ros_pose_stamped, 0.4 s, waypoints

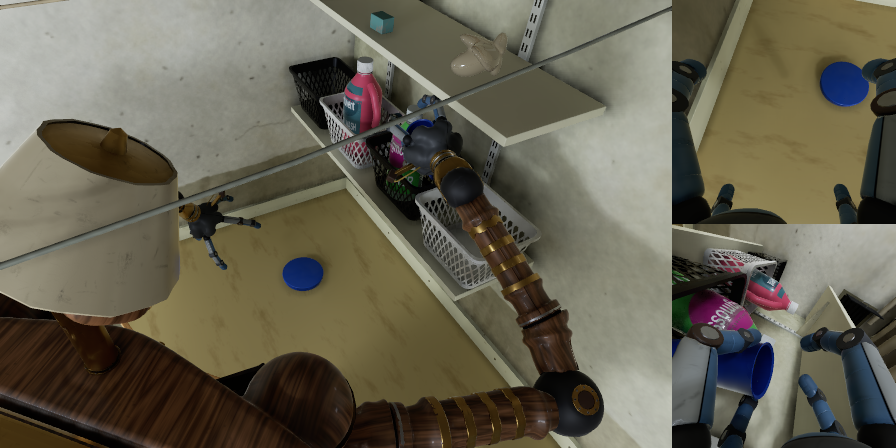R 833 -259 786, 87 48 -8, 21 -22 95, 80, tips 0 -55 179, 43 0 176, 0 44 176, -56 3 178. L 868 339 187, 48 -33 -81, 10 -90 43, 195, tips 0 129 166, 129 0 166, 0 -129 166, -129 0 166. Camera -179 -361 1395, 69 20 -69, 30 -95 2
right_pose: {position: {x: 0.8326, y: -0.2587, z: 0.7856}, orientation: {x: 0.465, y: 0.569, z: 0.628, w: 0.255}}
right_gripper: {position: 0.0799}
right_thumb: {thumb_x: 0.0000, thumb_y: -0.0552, thumb_z: 0.1786}
right_index: {index_x: 0.0435, index_y: 0.0004, index_z: 0.1762}
right_middle: {middle_x: 0.0001, middle_y: 0.0443, middle_z: 0.1762}
right_ring: {ring_x: -0.0563, ring_y: 0.0027, ring_z: 0.1785}
left_pose: {position: {x: 0.8682, y: 0.3387, z: 0.1873}, orientation: {x: 0.946, y: 0.101, z: 0.232, w: 0.201}}
left_gripper: {position: 0.1954}
left_thumb: {thumb_x: 0.0000, thumb_y: 0.1289, thumb_z: 0.1661}
left_index: {index_x: 0.1286, index_y: 0.0000, index_z: 0.1664}
left_middle: {middle_x: -0.0001, middle_y: -0.1292, middle_z: 0.1665}
left_ring: {ring_x: -0.1292, ring_y: 0.0002, ring_z: 0.1661}

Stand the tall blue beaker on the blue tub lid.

right_pose: {position: {x: 0.7342, y: -0.1348, z: 0.8106}, orientation: {x: 0.337, y: 0.644, z: 0.562, w: 0.395}}
right_gripper: {position: 0.0650}
right_thumb: {thumb_x: 0.0000, thumb_y: -0.0466, thumb_z: 0.1767}
right_index: {index_x: 0.0429, index_y: 0.0004, index_z: 0.1763}
right_middle: {middle_x: 0.0001, middle_y: 0.0442, middle_z: 0.1762}
right_ring: {ring_x: -0.0440, ring_y: -0.0063, ring_z: 0.1754}
left_pose: {position: {x: 0.8685, y: 0.3387, z: 0.1871}, orientation: {x: 0.946, y: 0.101, z: 0.232, w: 0.201}}
left_thumb: {thumb_x: 0.0000, thumb_y: 0.1292, thumb_z: 0.1660}
left_middle: {middle_x: 0.0000, middle_y: -0.1292, middle_z: 0.1665}
left_ring: {ring_x: -0.1292, ring_y: 0.0003, ring_z: 0.1662}
